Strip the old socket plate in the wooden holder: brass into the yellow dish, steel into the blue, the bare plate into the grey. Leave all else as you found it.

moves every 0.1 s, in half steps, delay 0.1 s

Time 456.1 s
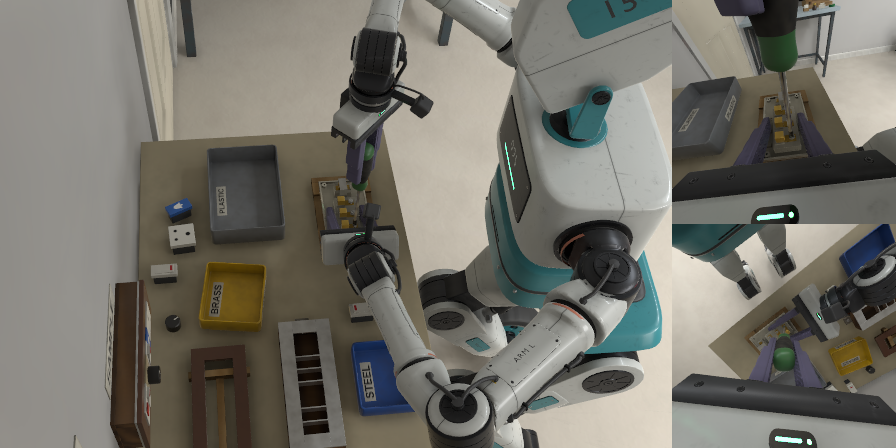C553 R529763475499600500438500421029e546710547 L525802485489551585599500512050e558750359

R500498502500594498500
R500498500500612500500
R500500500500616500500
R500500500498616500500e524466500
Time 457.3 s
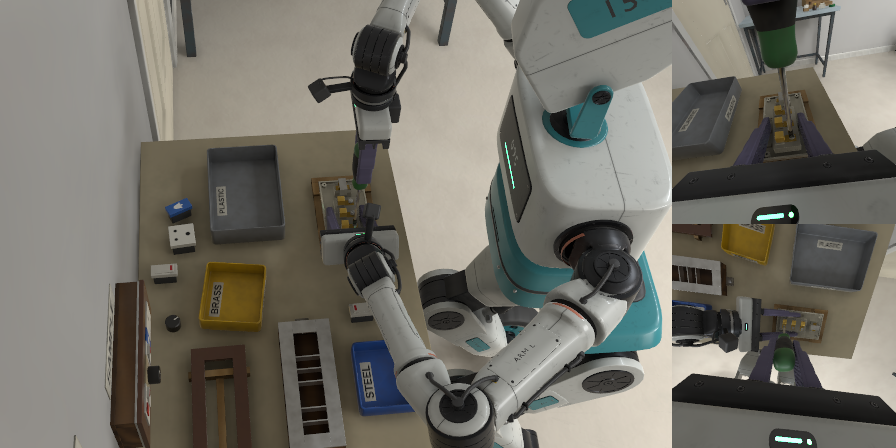C553 R529762475500600500502500600029e559691544 L525802485489551585599500512050e558750359

R498500498500608500500
R498498498500566500500
R498500500500522500500
hold
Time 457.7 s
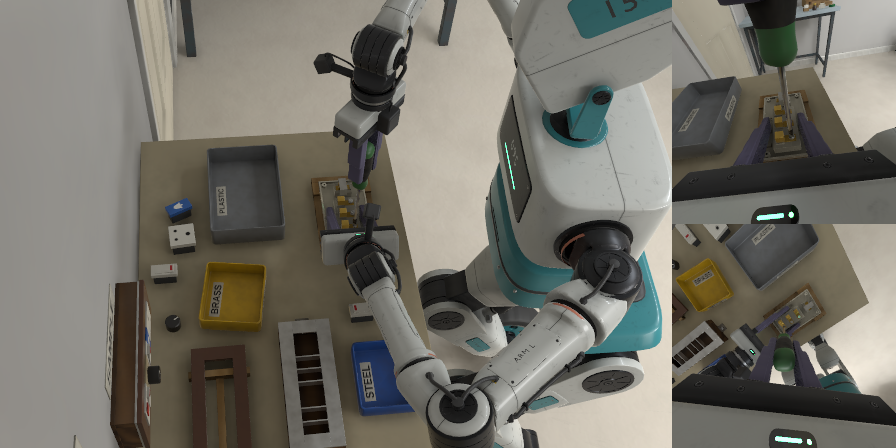C553 R529762475500600500561500580029e565685540 L525802485489551585599500512050e558750359

hold
R500506500500508500500
R500510500500512498500
R500508502500478498500
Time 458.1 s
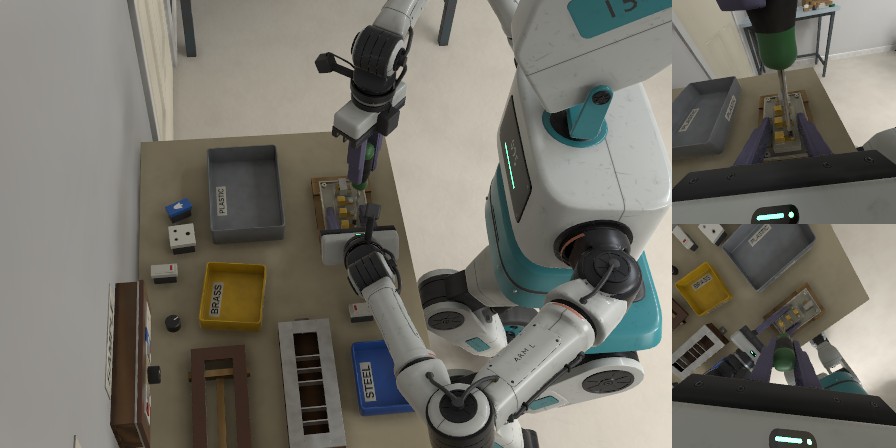C553 R529762475499600500564501577029e565685540 L525802485489551585599500512050e558750359

R502508502500436498500
R502508502500406498500
R500508502500390498500e468530519
R500508504500382498500e470532520
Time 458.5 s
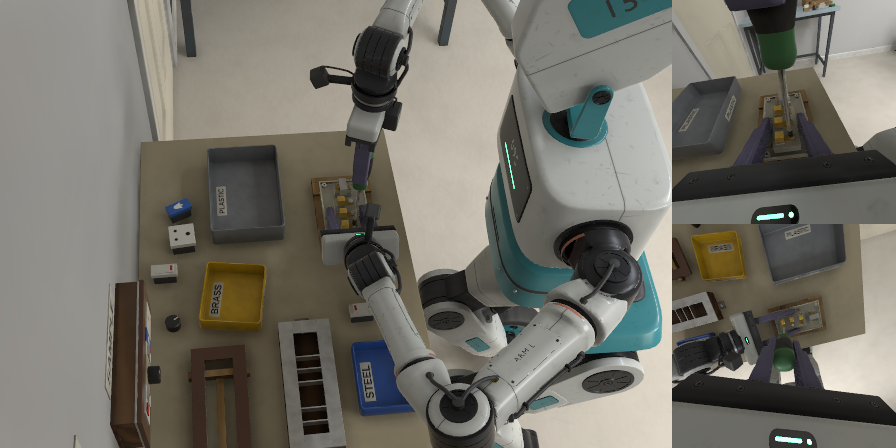C553 R529762475499600500517500599029e562688542 L525802485489551585599500512050e558750359

R500508504500380498500e468536517
R498508504500382498500e469538513
R498508504500382498500e471536512
R498508504502382498500
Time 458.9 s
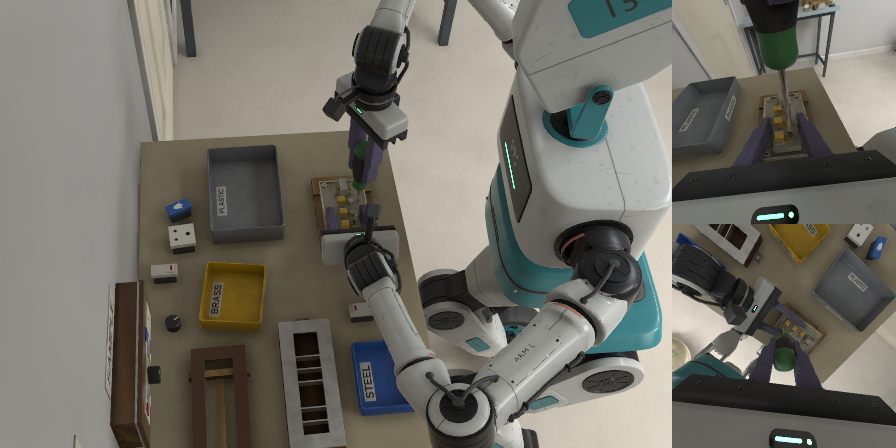C553 R529762475499600499434500575029e556695546 L525802485489551585599500512050e558750359

R498508502502382500500
R496508504500382498500
R496508504500382498500e478534504
R496508502502382500500e482528500
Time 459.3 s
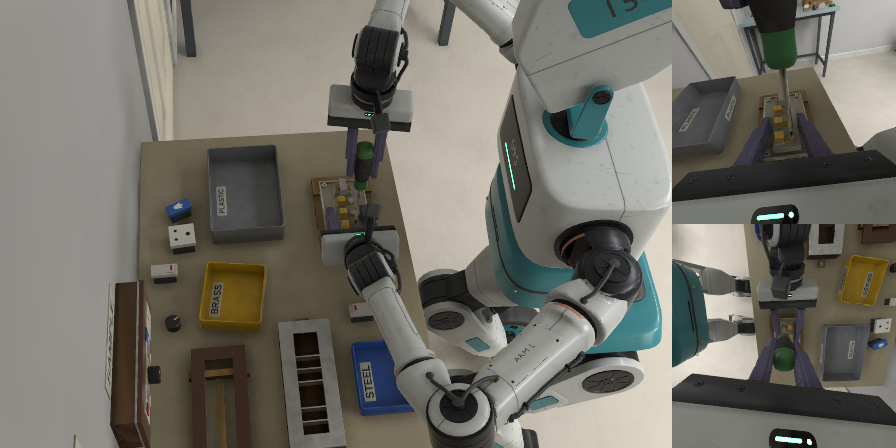C553 R529762475500600499400500495029e550702548 L525802485489551585599500512050e558750359

R498508500502384500500e482528498
R496508500502406500500
R496506502500434498500
R498502502500464498500
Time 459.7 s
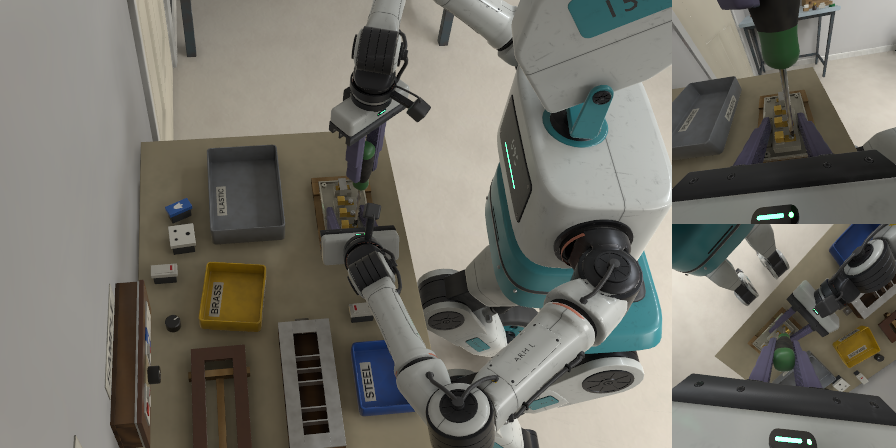C553 R529762475500600500431500427029e547708547 L525802485489551585599500512050e558750359

R498498502500494500500
R500496500500546500500
R500498500500594500500
R500500500500612500500e518468500
